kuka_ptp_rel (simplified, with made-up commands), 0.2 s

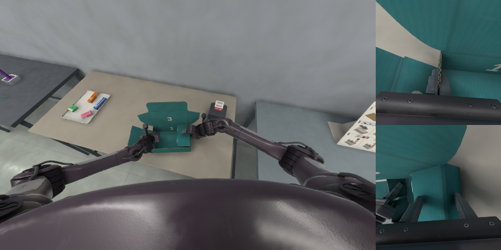R joints 31 33 -63 86 -36 -21 109, 489 -21 84, 30 52 -80, -1 -83 -55, 64. L joints 29 44 -82 85 15 -39 75, 530 204 36, 72 0 -70, 1 -100 0, 2. Torso joints 934. Base. Camera 121 -5 790, 52 -3 -85, -5 -100 0

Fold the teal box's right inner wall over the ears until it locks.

R: PTP_REL {A1 1.81, A2 -3.25, A3 -2.19, A4 -0.76, A5 -1.47, A6 -9.53, A7 0.71}
R: GRIP(63.9)
L: GRIP(0.0)
